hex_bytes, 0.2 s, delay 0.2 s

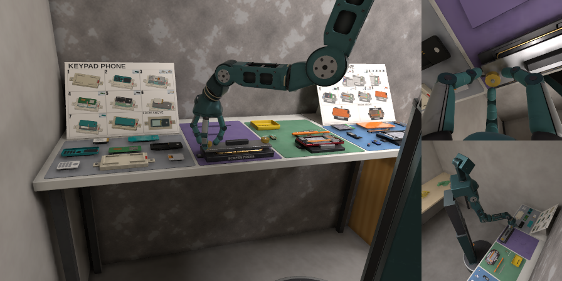R -1 344 871, 0 100 -1, 79 0 -62, 44, tips 0 -30 152, 26 15 153, -26 15 152. Base. Camera 1198, 1 36 93, 100 -3 0

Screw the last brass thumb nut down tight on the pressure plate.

800800800800800800C168008488097BD7D77FF84C7D4800800800800
